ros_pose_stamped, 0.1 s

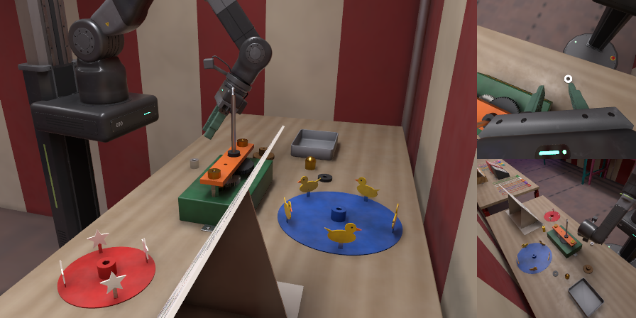R 471 -73 114, -44 -31 -84, -55 83 -2, 46. Base. Camera 959 -911 426, -40 83 -38, 90 43 -1
pose: {position: {x: 0.4709, y: -0.0733, z: 0.1136}, orientation: {x: 0.274, y: -0.919, z: 0.091, w: 0.269}}
gripper: {position: 0.0464}
base: {forward: 0.0000, left: 0.0000, turn_left: 0.000}

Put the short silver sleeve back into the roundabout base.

pose: {position: {x: 0.4507, y: -0.0698, z: 0.0963}, orientation: {x: 0.321, y: -0.885, z: 0.121, w: 0.314}}
base: {forward: 0.0000, left: 0.0001, turn_left: 0.000}
